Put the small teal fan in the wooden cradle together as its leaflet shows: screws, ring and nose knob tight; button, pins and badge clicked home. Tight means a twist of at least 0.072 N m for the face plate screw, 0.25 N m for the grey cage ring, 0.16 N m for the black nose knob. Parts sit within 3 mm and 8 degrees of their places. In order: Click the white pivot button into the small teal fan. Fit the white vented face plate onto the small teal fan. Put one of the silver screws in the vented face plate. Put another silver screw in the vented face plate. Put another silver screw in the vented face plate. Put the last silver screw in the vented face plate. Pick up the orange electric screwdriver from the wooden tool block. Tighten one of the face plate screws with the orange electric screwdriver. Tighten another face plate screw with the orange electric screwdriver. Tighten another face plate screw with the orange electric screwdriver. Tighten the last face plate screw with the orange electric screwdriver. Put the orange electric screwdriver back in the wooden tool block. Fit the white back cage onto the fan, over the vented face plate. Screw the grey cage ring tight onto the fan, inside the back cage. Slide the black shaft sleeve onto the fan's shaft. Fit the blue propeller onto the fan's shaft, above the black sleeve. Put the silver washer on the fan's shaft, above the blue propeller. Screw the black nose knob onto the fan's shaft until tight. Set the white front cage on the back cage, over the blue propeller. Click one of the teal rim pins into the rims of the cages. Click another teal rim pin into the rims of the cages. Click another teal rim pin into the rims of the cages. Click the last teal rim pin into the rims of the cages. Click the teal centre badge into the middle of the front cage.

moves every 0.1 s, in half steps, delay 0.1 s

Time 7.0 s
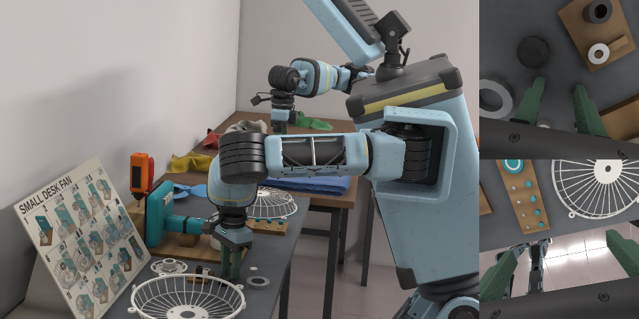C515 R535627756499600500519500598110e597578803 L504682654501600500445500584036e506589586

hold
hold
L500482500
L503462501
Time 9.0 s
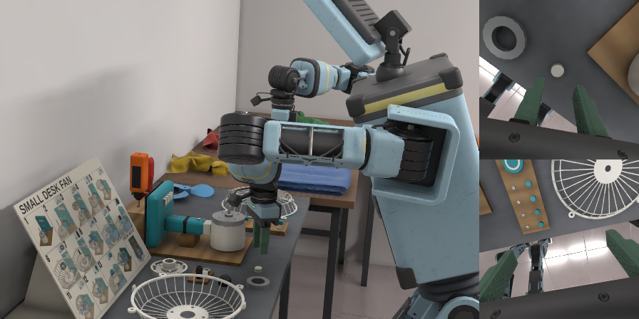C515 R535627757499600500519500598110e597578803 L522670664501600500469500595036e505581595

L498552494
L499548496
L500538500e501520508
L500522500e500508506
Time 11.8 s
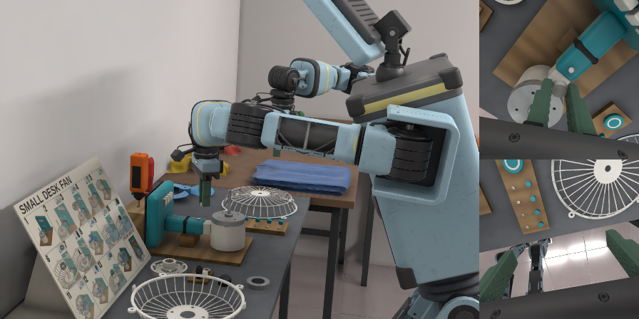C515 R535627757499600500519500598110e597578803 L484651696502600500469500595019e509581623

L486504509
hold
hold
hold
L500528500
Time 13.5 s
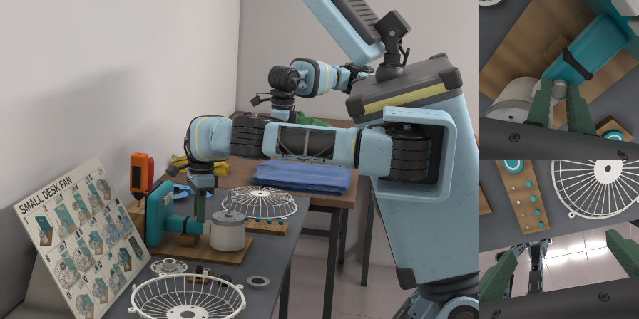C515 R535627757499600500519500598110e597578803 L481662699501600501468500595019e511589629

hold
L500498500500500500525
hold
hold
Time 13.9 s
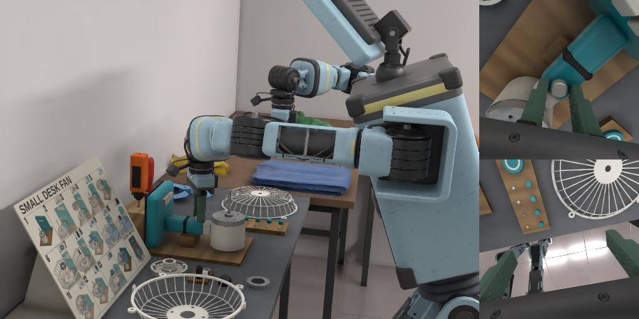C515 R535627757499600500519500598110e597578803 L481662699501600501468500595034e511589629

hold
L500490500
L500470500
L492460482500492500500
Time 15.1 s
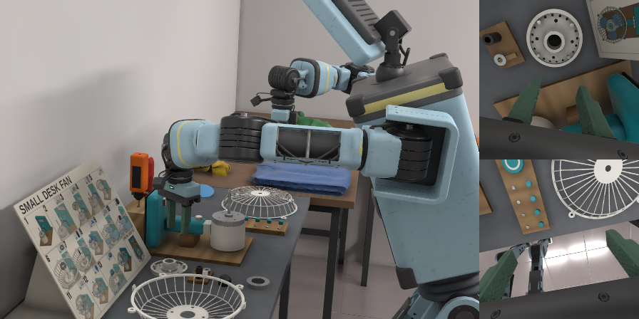C515 R535627756499600500519500598110e597578803 L468660666500600501427499568044e505584602

L484518459500482500500
L491508480500490500500
L498504492
hold
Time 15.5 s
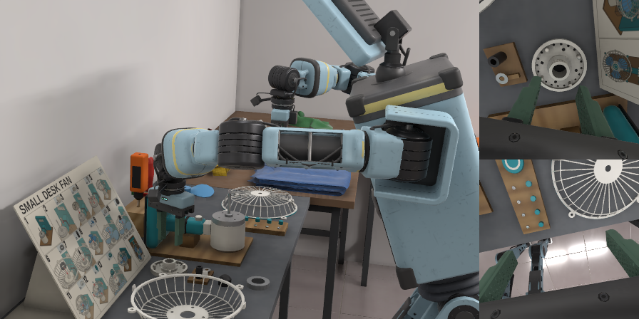C515 R535627756499600500519500598110e597578803 L465664659501600501419500559044e505585596

hold
L500518500
L500536500
L500548500
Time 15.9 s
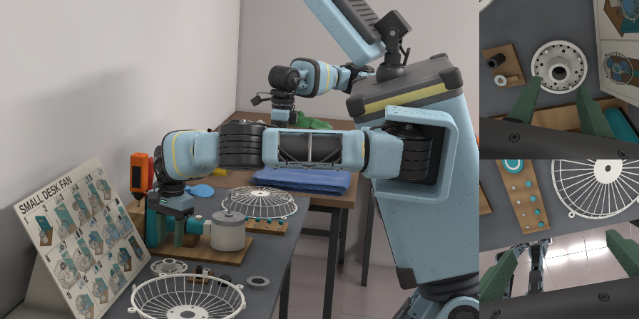C515 R535627756499600500519500598110e597578803 L465666658501600501420500559044e505586596

L498550501
L500554500
L500548500e502524514
L500528500
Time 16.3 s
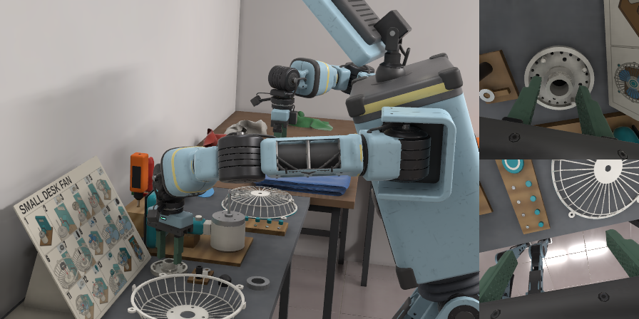C515 R535627756499600500519500598110e597578803 L465677658501600501420500559044e505593598

L500508500
hold
L500500500
L500500500500500500476
hold
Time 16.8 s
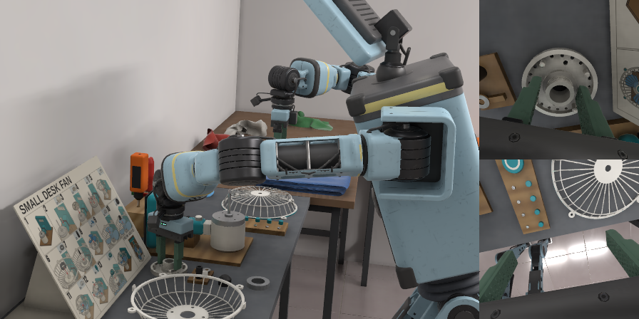C515 R535627756499600500519500598110e597577803 L465680658501600501420500559044e506594599

hold
hold
L500498500
L500486500
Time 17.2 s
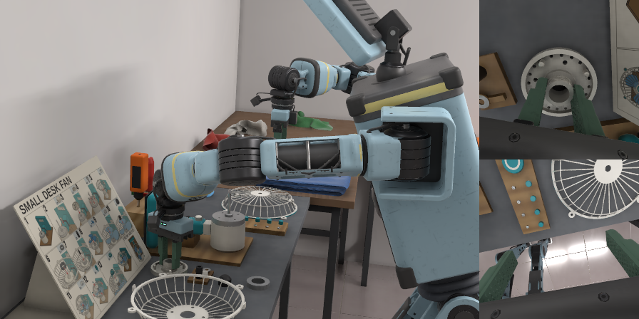C515 R535627756499600500519500598110e597577803 L465680658501600501420500559030e506594599

L503470503
L521450512500504500500
L543436524500510500500
L562428535500514500500e498446492
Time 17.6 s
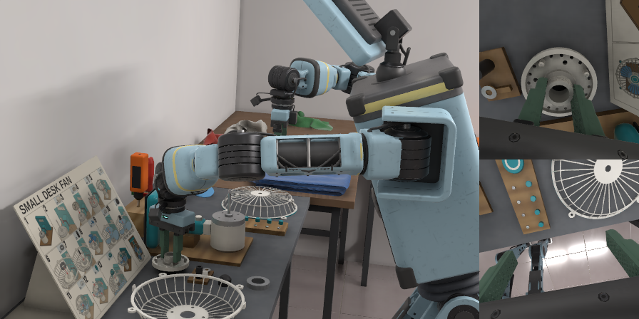C515 R535627756499600500519500598110e597577803 L467674659501600501420500560030e505591598

L572430540499514498500e500446500
L576432540499516498500e502452506
L577430542500516500500e504456507
L577434542499516498500e505458515
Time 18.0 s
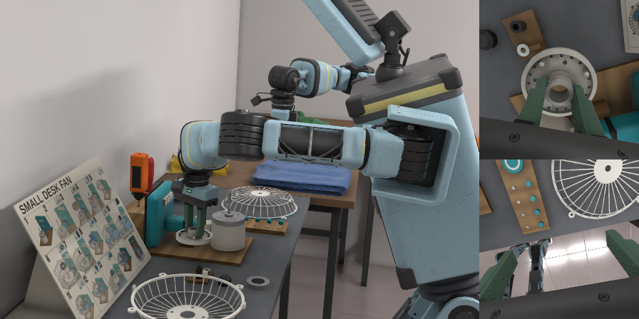C515 R535627757499600500519500598110e597578803 L482658667500600501427500569030e505579597

L577434542499516498500e507456521
L577432542499516498500e508456525
L574432541500516500500
L571440538500516500500
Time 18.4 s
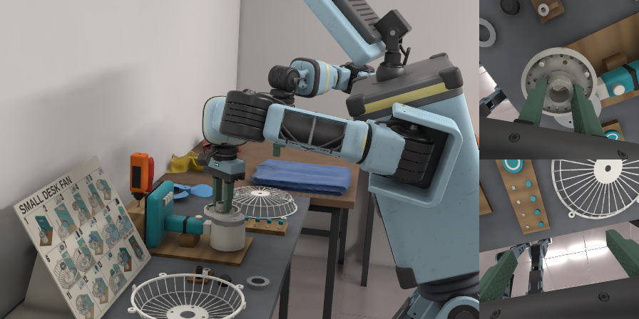C515 R535627756499600500519500598110e597577803 L499643676501600501436500577030e507570601

L559448531500512500500
L541464522499508498500
L525478513499506498500
L513490506
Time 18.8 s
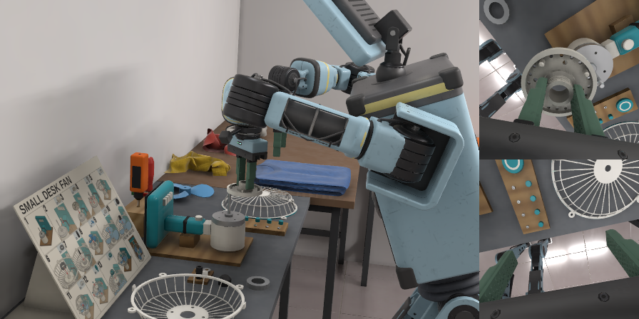C515 R535627757499600500519500598110e597578803 L512633682500600500444500583030e509563606

hold
hold
L476504523
L451506543
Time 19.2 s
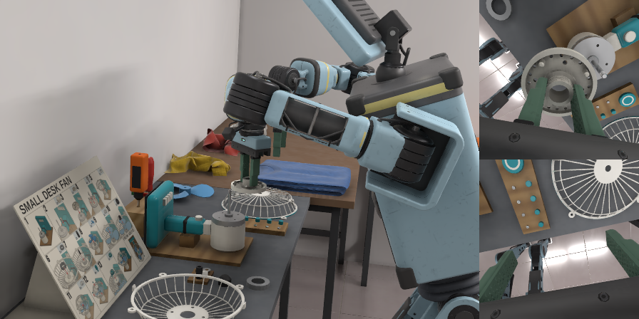C515 R535627756499600500519500598110e597578803 L513631683501600500445501583030e509563607

L443508550e504518549
L450510546503500501500e505512542
L471520526
L490534509
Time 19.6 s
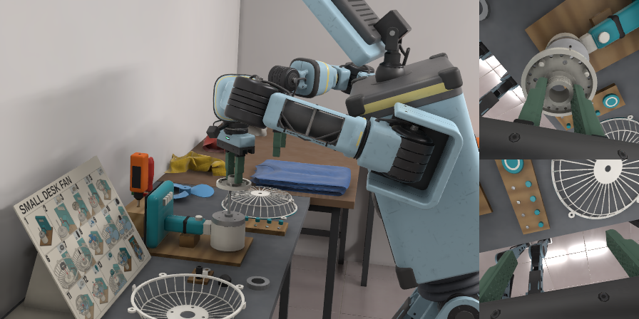C515 R535627757499600500519500598110e597578803 L503633693502600500445501583030e509566616

L498558501
L500578500
L500576500
L500558500
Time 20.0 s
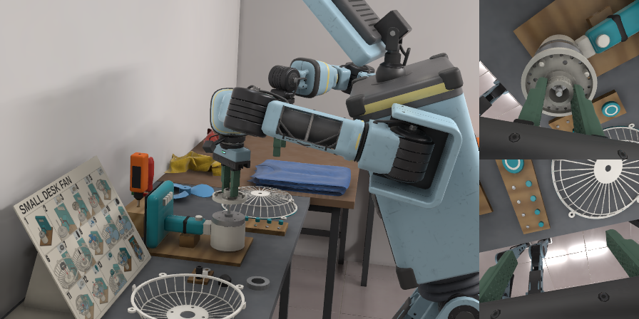C515 R535627756499600500519500598110e597578803 L501645694501600501445500583030e509573618

L500538500e500516506
L500524500
L500510500
hold
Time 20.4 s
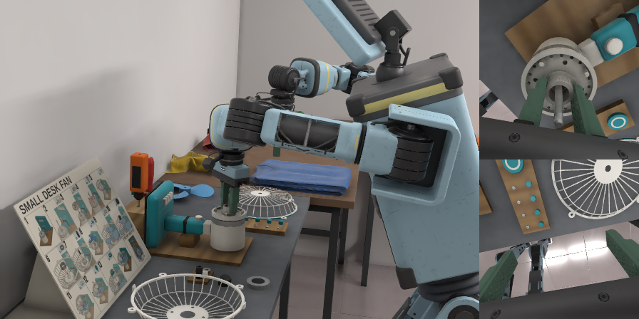C515 R535627756499600500519500598110e597578803 L501654694501600501445500583030e508578620

hold
R500500500500500500460 L500500500500500500518
R500500500500500500460
R500500500500500500460
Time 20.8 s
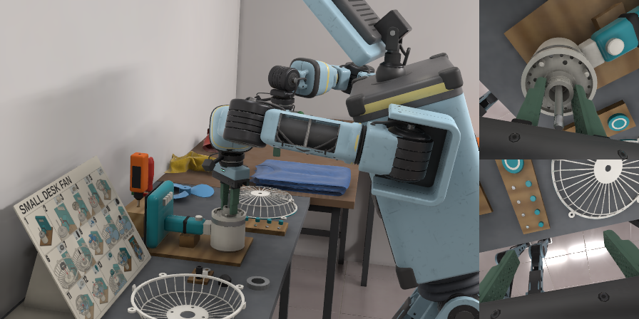C515 R535627756499600500519500598097e597578803 L501655694501600501445500583040e508578620

R500500500500500500460
R500500500500500500460
R500500500500500500460
R500500500500500500473
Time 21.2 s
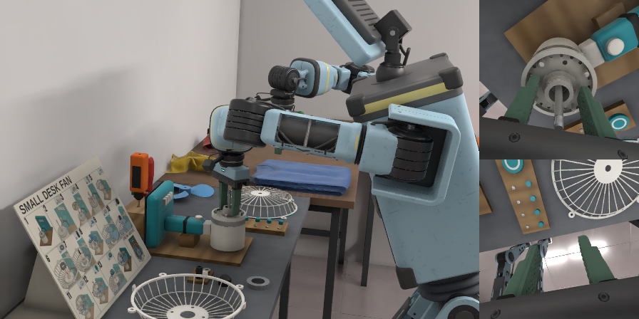C515 R535627756499600500519500598040e597578803 L501655694501600501445500583048e508578620

hold
R499502498 L500496500
R500518487 L500478500
R502538474 L499454498
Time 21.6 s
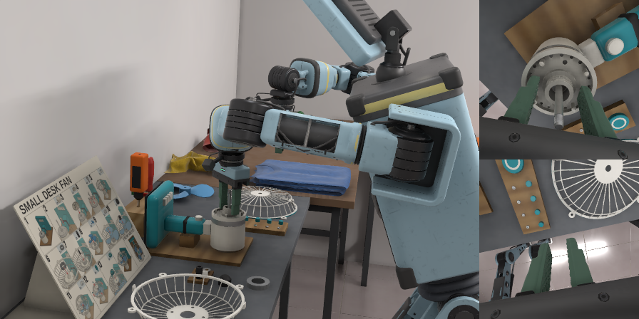C515 R535628756499600500519500598020e597578803 L501654694501600501445500583048e508578620

R502558461 L498432486500506500500
R503570453 L498422469500514500500e499454465
R505574450 L495430439500524500500e496456436
R503574451 L492446412500534500500e495466413
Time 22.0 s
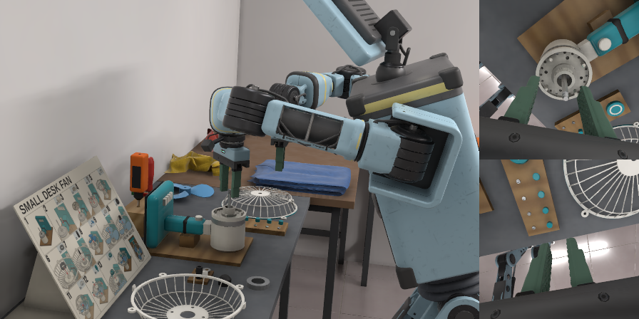C515 R535641747499600500519500598020e591580802 L501639690500600501451499587048e508571615

R502574449 L489468396499542498500e497480396
R503572451 L490480392499544498500
R504566454 L491488389498544501500
R504556461 L491490389498546501500
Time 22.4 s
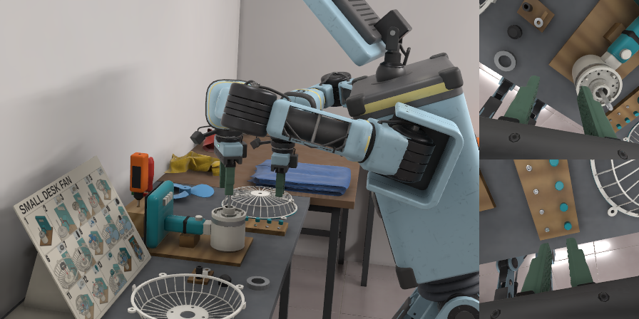C515 R536657737500600500519500598020e581586799 L499632667501600501480499598048e508566593

R501540472 L491488389499546498500e523500396
R501524485e482506491 L489488390499544498500
R500510494 L491486389498544501500
L491486389498546501500
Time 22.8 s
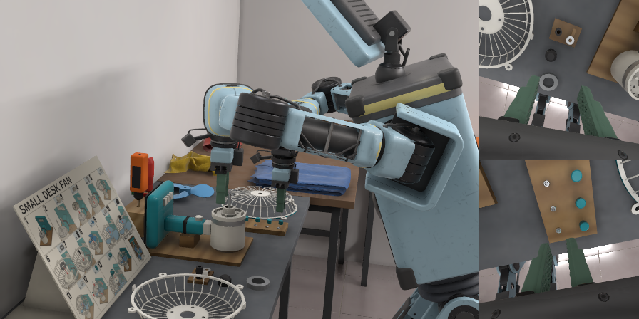C515 R536665731499600500519500598020e574590796 L496630643501600501514499599048e512566570

R502502499 L491488389500546500500
L490488392500544500500
R500500500 L491492402498540501500e550510429
L492498416497534499500
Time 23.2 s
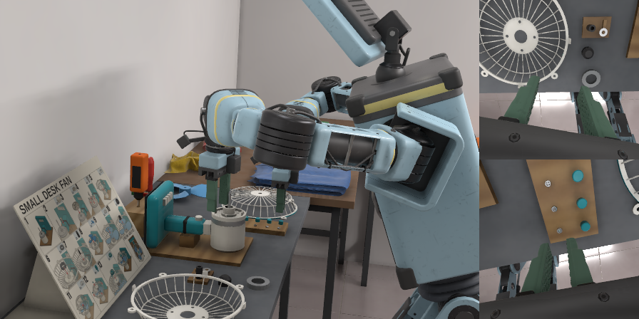C515 R537665731499600500519500598020e574590796 L494627619500600501546499589048e523570549

L495504441497524499500
L496508463498516501500
L499504484
L499502496500502500500
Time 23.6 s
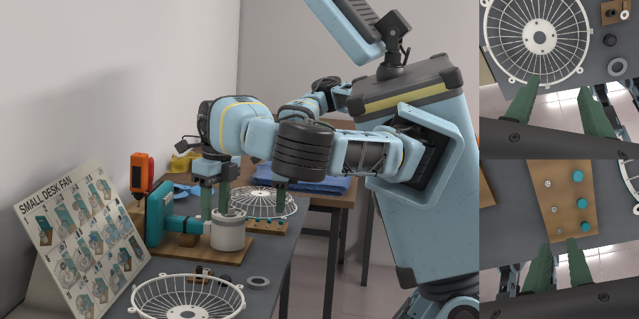C515 R536665731499600500519500598020e574589795 L493628608500600501560500580048e530572540

hold
hold
R500518500
R500536500
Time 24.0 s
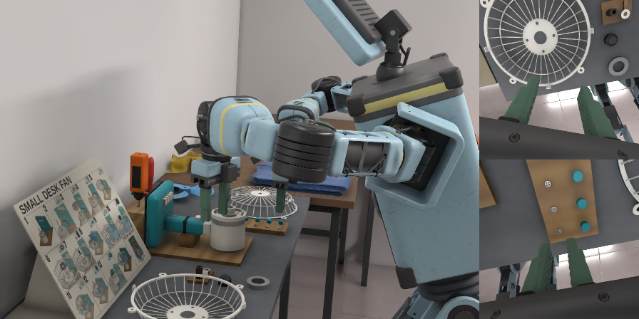C515 R536665731499600500519500598020e574589795 L493628608500600501560499580048e530572540

R501548502
R500550500
R500544500
R500532500
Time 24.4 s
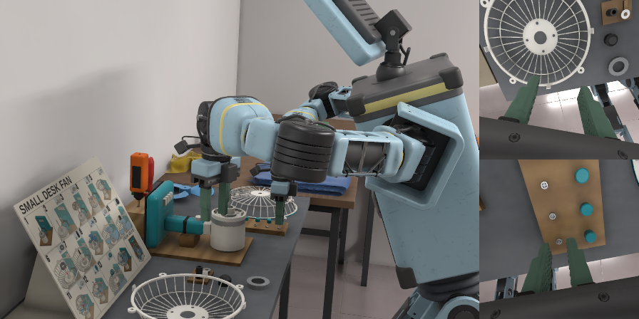C515 R536676731500600500519500598020e573594794 L493628608500600501560500580048e530572540

R500518500
hold
R500500500
hold
R500500500500500500480
hold
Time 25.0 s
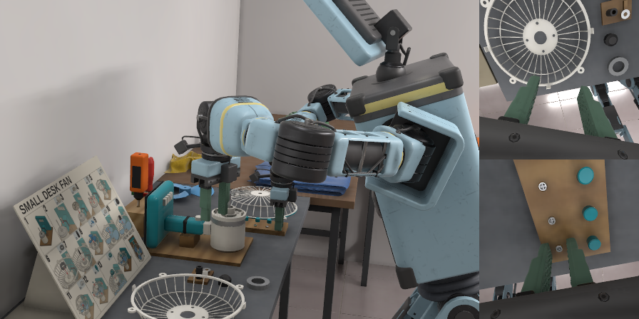C515 R536679731499600500519500598020e573596794 L493628608500600501560500580048e530572540

hold
hold
R500496500
R500476500
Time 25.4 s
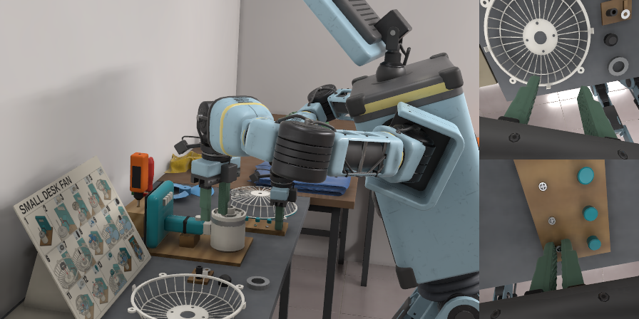C515 R536679731499600500519500598008e572596794 L493628608500600501560500580048e530572540

R497454497500502500500
R486440482500510500500
R472434461500520500500
R459434444500528500500e440468463 L500500500
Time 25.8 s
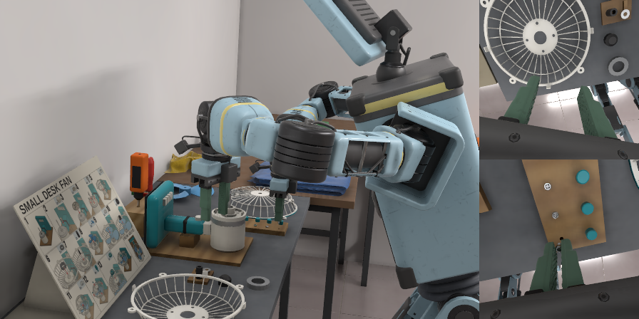C515 R535670730499600500523500597008e572593794 L493628608500600501560500580048e530572540

R451436434500532500500e433468455
R448436431500534500500
R448436431500536500500
R450438432500536500500
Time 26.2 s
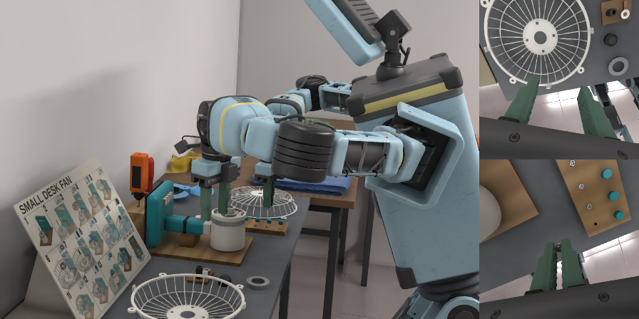C515 R525656716499600500544500590008e558587785 L493628608500600501560500580048e530572540

R450440430500536500500
R447452427500536500500
R444468424498538501500e449480426
R448498431499534503500
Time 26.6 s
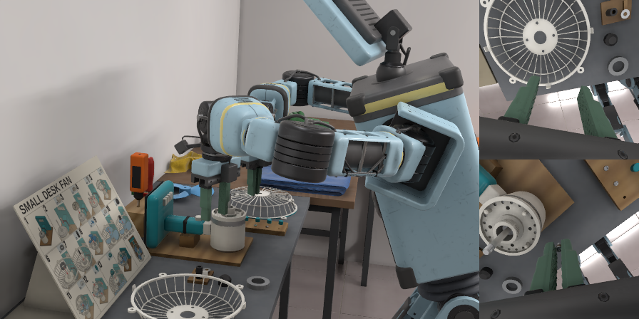C515 R514643701500600500567500574008e546582771 L493628608500600500560500580048e530572540

R458526442501528502500
R471532461500520500500
R482520478498512501500
R493510492
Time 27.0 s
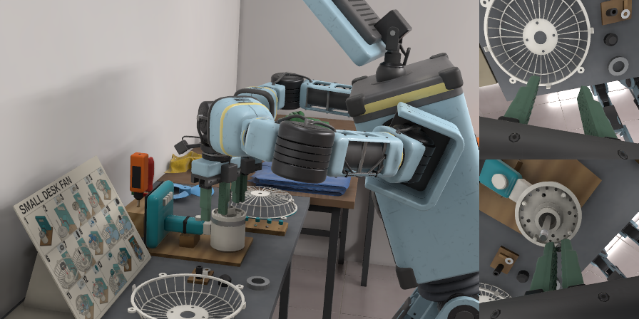C515 R505646688500600500582500558008e538583757 L493628608500600501560500580048e530572540

hold
hold
hold
R498514501
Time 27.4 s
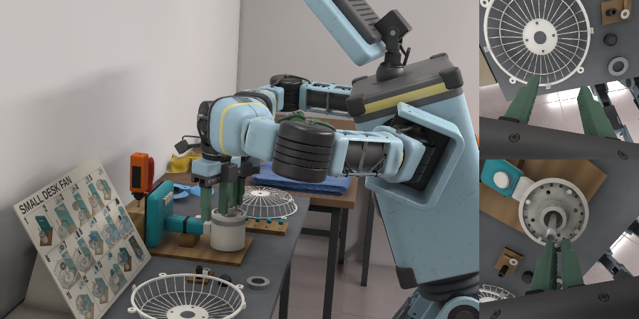C515 R504647687499600500583501556008e537584757 L493628608500600501560500580048e530572540

R499528503
R501530502
R500522500
R500516500
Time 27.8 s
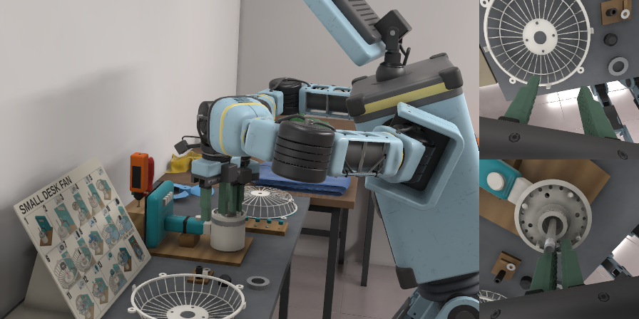C515 R504652687499600500583501556008e537586757 L493628608500600501560500580048e530572540

R500514500
hold
R500504500
hold
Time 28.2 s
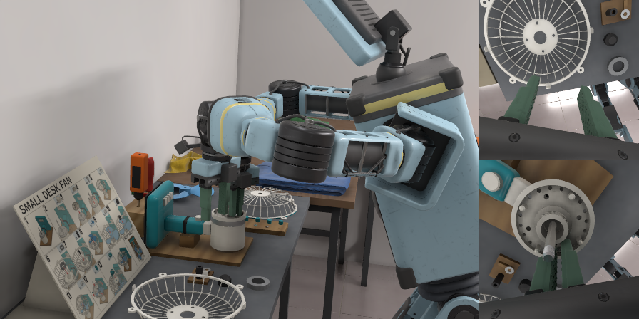C515 R504655687499600500583501556008e537588756 L493628608500600501560500580048e530572540

hold
R500500500500502500512
hold
hold
hold
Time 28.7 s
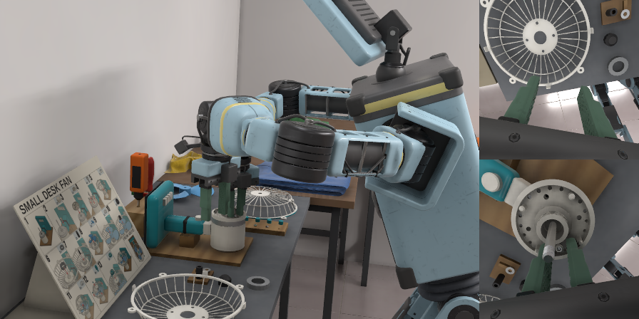C515 R504655687499600500583501555020e537588756 L493628608500600501560500580048e530572540

R500496500
R500482500
R508468504
R537474517
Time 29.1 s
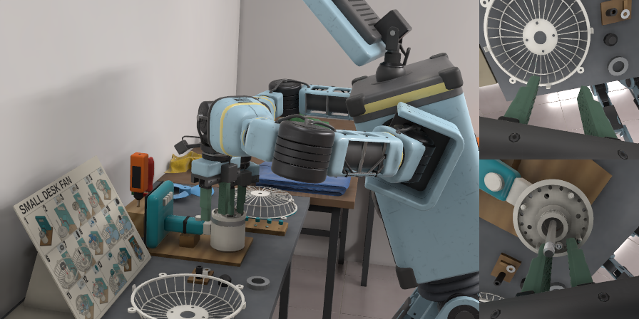C515 R504652687499600500583501556020e537587756 L493628608500600501560500580048e530572540

R568492535
R581516547
R579534554e539508561
R569544562
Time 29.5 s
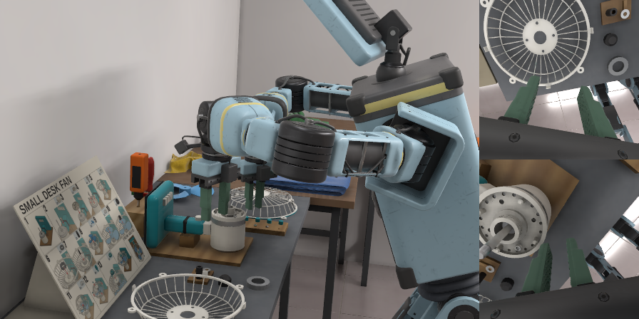C515 R518652695499600500583501556020e542586766 L493628608500600501560499580048e530572540

R556544568
R539546575
R525546584
R511546591
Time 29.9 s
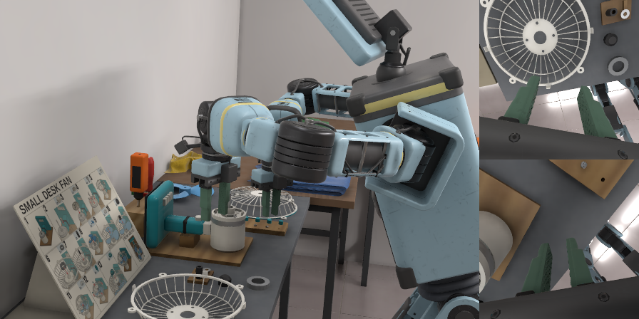C515 R529662711499600500583501555020e553589780 L493628608500600501560499580048e530572540

R499548595
R492552585e552510538
R489552569
R492542540
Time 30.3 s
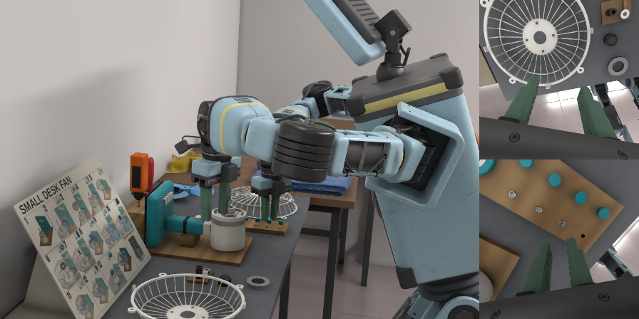C515 R528673730499600500583501556020e567593791 L493628608500600501560500580048e530572540

R499532515
R501518502
hold
hold
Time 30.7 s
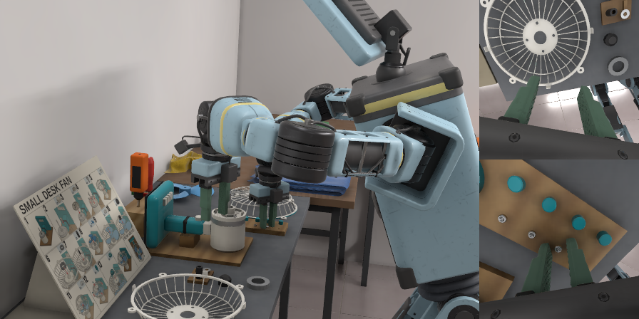C515 R528679733499600500583501556020e570596792 L493628608500600501560500580048e530572540

hold
R499498498501500502480
hold
R500500500
hold
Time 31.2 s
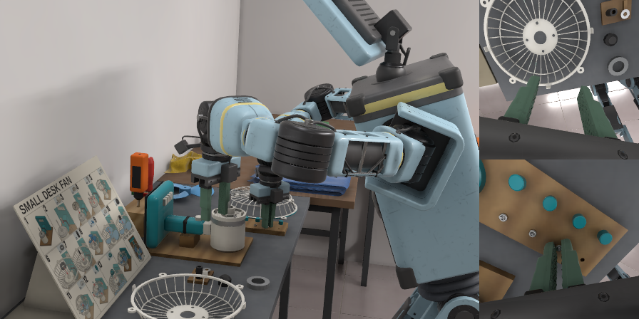C515 R528679733498600500583501556008e570596792 L493628608500600501560500580048e530572540

R500488500
R500466500
R491448490
R474442471
